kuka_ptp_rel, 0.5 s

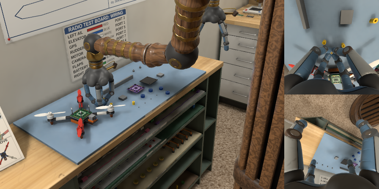R joints 71 46 -89 105 47 -101 -60, 602 -354 1061, 0 0 -100, 0 100 0, 195, tips 0 -110 179, 109 0 179, 0 109 179, -109 0 179. L joints -44 28 69 78 -25 -89 40, 661 251 891, 0 -1 -100, -47 -88 0, 6, tips 0 13 179, 13 0 179, 0 -13 179, -13 0 179. Torso joints 631. Base. Camera -449 736 1598, 73 -47 -49, -55 -83 -3

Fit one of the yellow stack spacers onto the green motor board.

L: PTP_REL {A1 -0.36, A2 0.02, A3 -0.10, A4 1.31, A5 0.00, A6 -1.24, A7 -0.11}
L: GRIP(0.0)
